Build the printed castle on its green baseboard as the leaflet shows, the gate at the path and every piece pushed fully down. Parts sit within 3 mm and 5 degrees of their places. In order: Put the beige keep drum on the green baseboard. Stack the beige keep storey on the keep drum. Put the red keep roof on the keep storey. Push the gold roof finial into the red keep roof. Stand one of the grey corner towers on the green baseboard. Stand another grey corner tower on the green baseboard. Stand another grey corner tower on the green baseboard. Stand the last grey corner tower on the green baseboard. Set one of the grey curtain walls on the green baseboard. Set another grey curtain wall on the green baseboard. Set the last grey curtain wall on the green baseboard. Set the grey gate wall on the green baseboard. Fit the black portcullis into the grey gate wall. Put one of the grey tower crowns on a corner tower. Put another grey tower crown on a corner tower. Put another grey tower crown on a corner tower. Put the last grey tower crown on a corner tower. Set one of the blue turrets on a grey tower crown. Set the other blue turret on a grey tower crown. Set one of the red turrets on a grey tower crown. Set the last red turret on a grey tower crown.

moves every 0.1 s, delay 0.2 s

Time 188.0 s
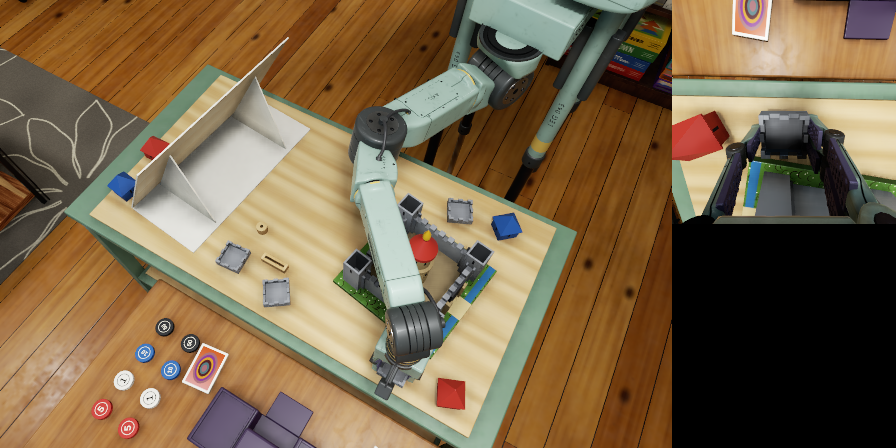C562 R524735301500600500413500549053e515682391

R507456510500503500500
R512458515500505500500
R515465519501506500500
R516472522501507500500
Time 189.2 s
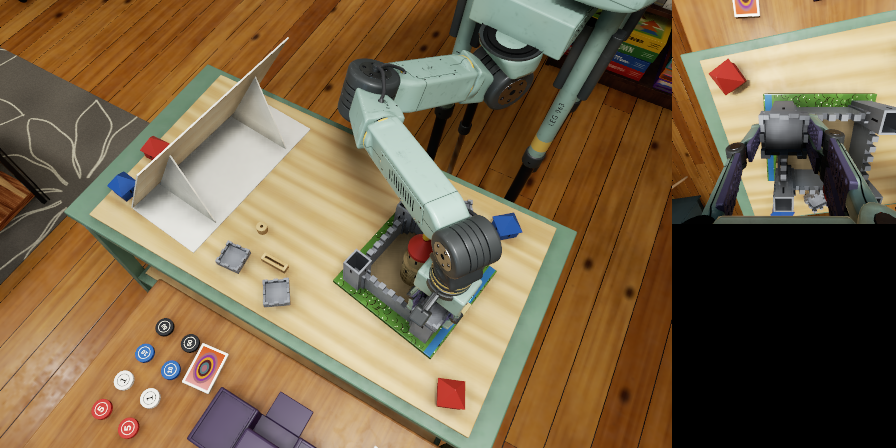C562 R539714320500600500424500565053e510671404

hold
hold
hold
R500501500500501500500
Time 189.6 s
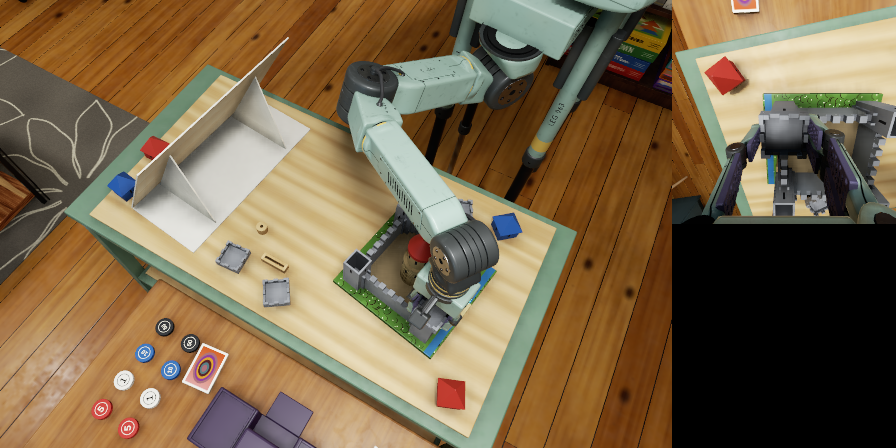C562 R539716320500600500424500565053e510671404

R500503500
R499505500
R499505500
R500505500
R501505500
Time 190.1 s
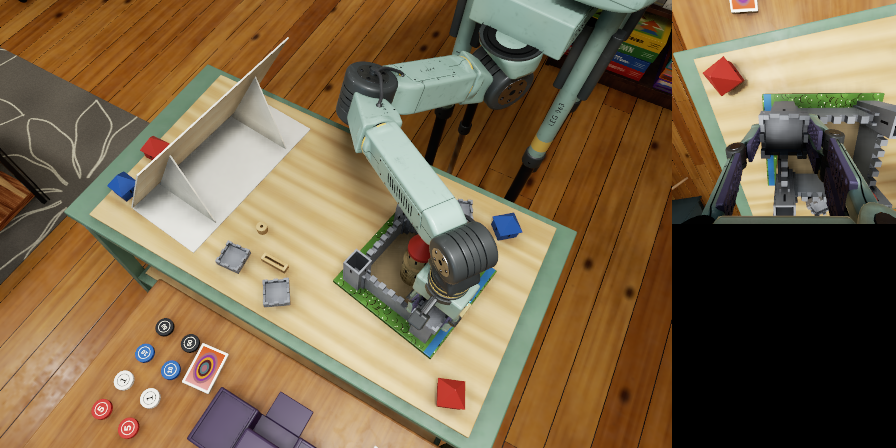C562 R539718320500600500425500566053e509672405

R500506500
R500506500
R500505500
hold
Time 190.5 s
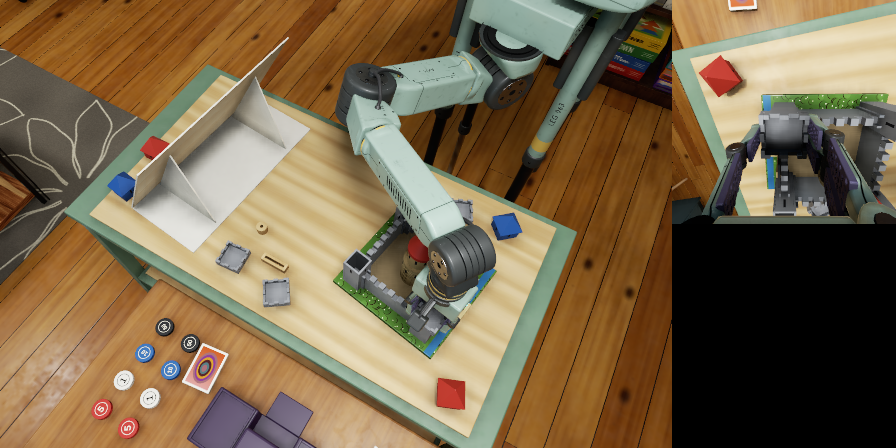C562 R539720320500600500425500566053e509673405

hold
R500502500500500500514
hold
hold
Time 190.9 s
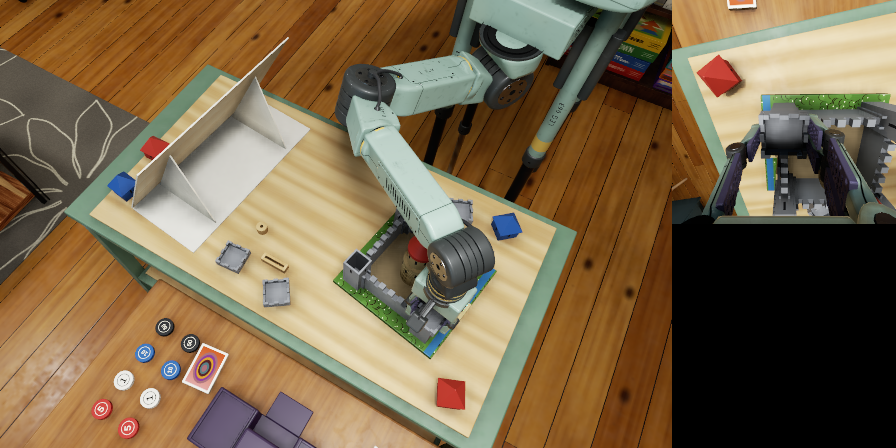C562 R539721320500600500425500566053e509673404

hold
hold
hold
hold
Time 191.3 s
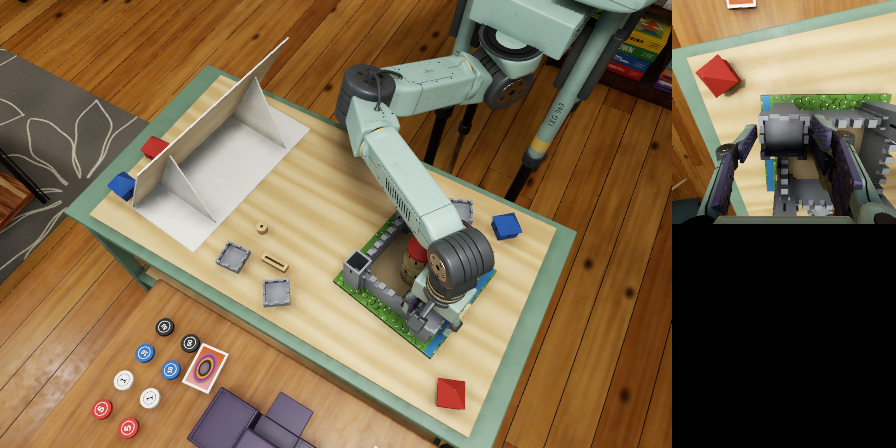C562 R539721320500600500425500566067e509673405

hold
R500494500
R499486500
R498475501
R496467501500499500500
R486468504500495500500
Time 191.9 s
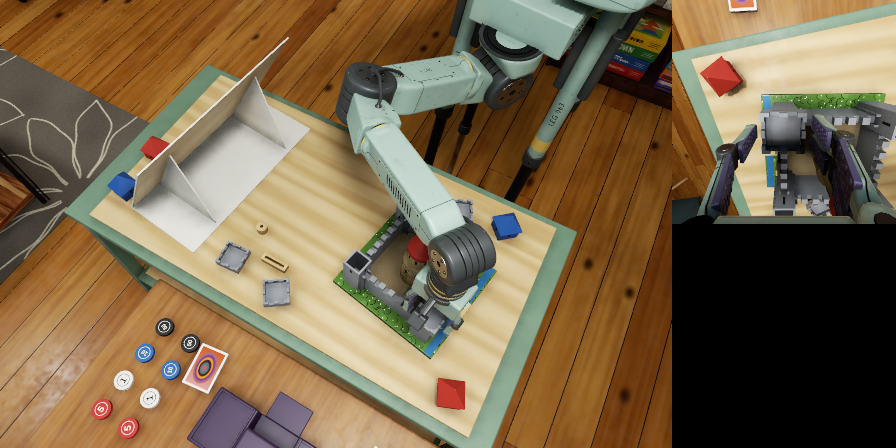C562 R538715320500600500425500566067e510671405

R476477507500492500500
R466491509500489500500
R460504510501487500500
R457513510500487500500
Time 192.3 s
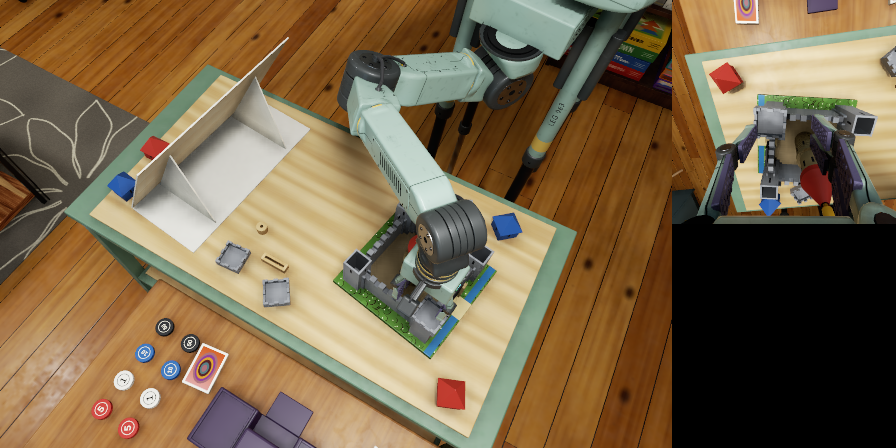C562 R529705323500600500418500557067e509667408

R455517511500486501500
R455518512500486501500
R454519512500486500500
R454519512500485500500
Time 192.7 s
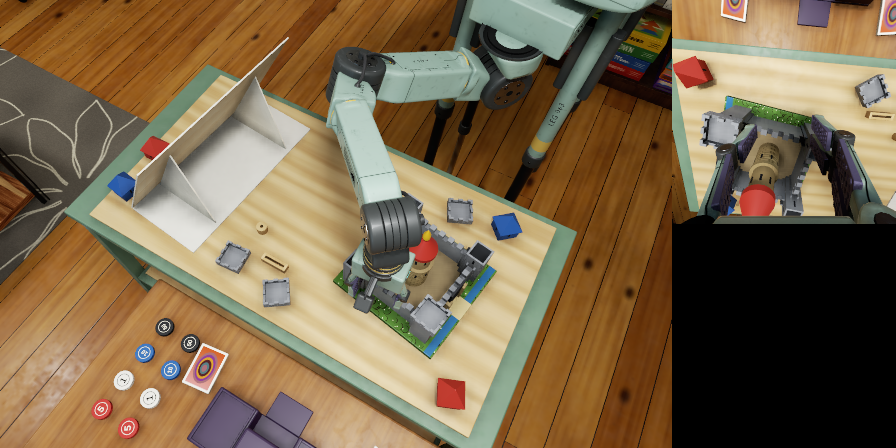C562 R509712328500600500408500538067e503673416

R454519512500485501500
R454518512500485501500
R455518512500486500500
R454519513500486500500
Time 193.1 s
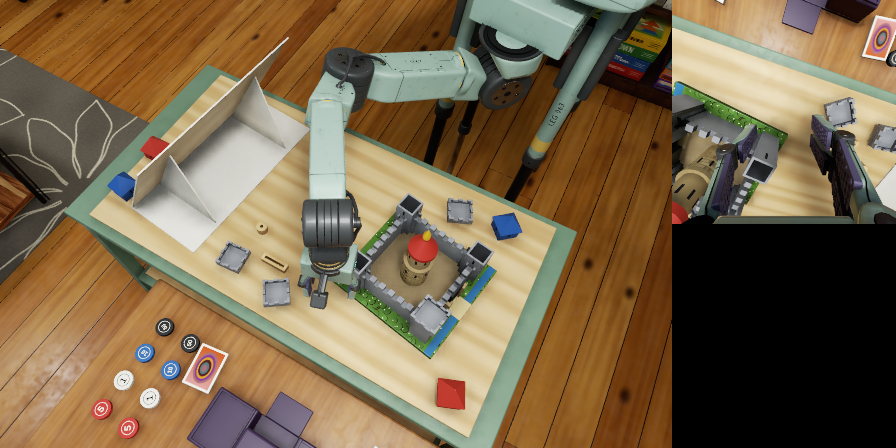C562 R489720333500600500401500516067e500679421

R455519512500486501500
R464520509500488501500
R473522507500491501500
R484520504500495501500
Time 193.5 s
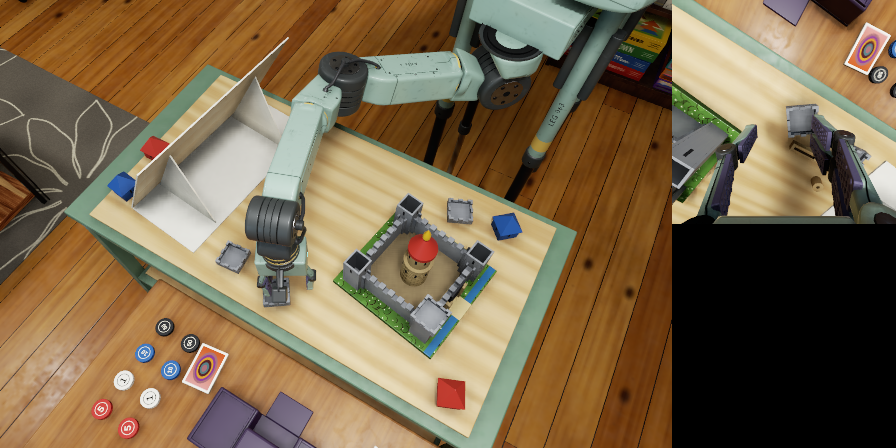C562 R470729339501600500400501496067e498684423

R493513501499498501500
R498507500
R500504500
hold
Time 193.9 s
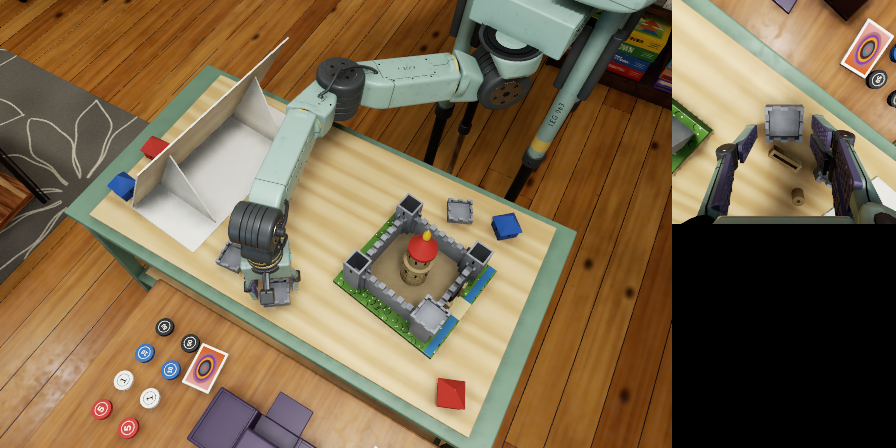C562 R465735340500600500400500491067e497687424

hold
hold
R500503500
R500508499
R500514500501501500500
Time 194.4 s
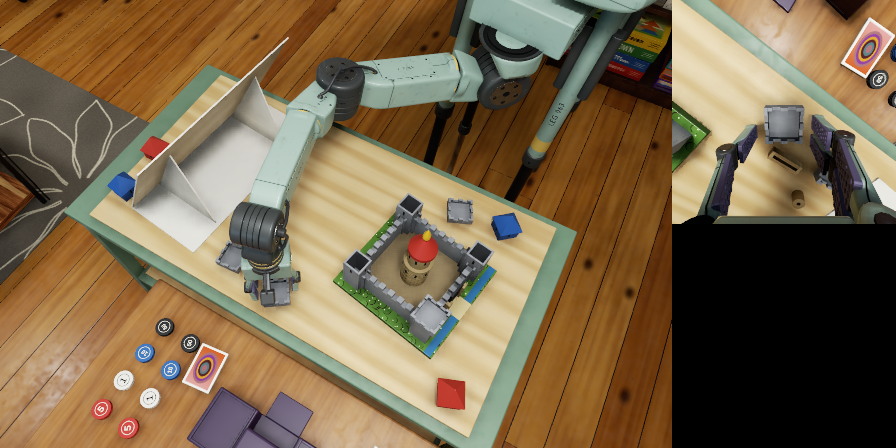C562 R465736340500600500400500491067e497688424

R500516500
R500514500
R500510500
R500505500
